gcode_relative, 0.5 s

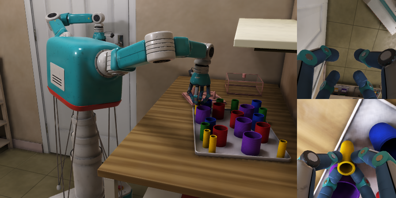R 311 -507 73, -4 0 -100, 46 -89 -2, 19, tips 0 -17 123, 17 0 123, 0 16 123, -16 0 123. L 302 385 161, -1 0 -100, 0 -100 0, 31, tips 0 23 123, 22 0 123, 0 -22 123, -22 0 123. Base. Camera -526 -1282 474, 56 76 -33, 81 -59 1

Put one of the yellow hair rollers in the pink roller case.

T1 G91 G1 X22.1 Y14.8 Z67.0 A0.0 B0.0 C0.0 S1.9
T1 M100 (thumb) 0.0 3.9 -2.3
T1 M100 (index) -5.7 0.0 -2.7
T1 M100 (middle) 0.0 -6.0 -2.8
T1 M100 (ring) 5.7 0.0 -3.1
T2 G91 G1 X0.0 Y0.0 Z0.0 A0.0 B0.0 C0.0 S31.9
